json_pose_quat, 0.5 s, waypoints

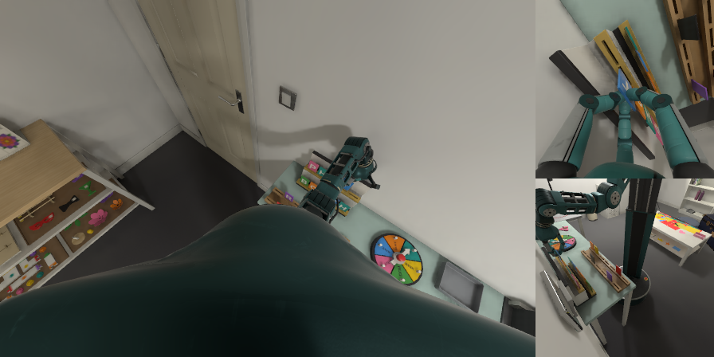R 493 -327 1001, 1 1 -100, 8 100 2, 0, tips 0 -6 151, 10 6 152, -5 3 151. Base. Camera 94 6 1717, 46 4 -89, 9 -100 0
{"arm": {"position": [0.493, -0.327, 1.001], "rotation": [0.007, 0.039, 0.999, 0.007], "gripper": 0.000, "thumb": [0.000, -0.006, 0.151], "index": [0.010, 0.006, 0.152], "middle": [-0.005, 0.003, 0.151]}, "base": [0.000, 0.000, 0.000]}

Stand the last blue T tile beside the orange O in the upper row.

{"arm": {"position": [0.493, -0.327, 0.975], "rotation": [0.009, 0.039, 0.999, 0.010], "gripper": 0.040, "thumb": [0.000, 0.021, 0.130], "index": [-0.028, -0.016, 0.117], "middle": [0.028, -0.017, 0.118]}}
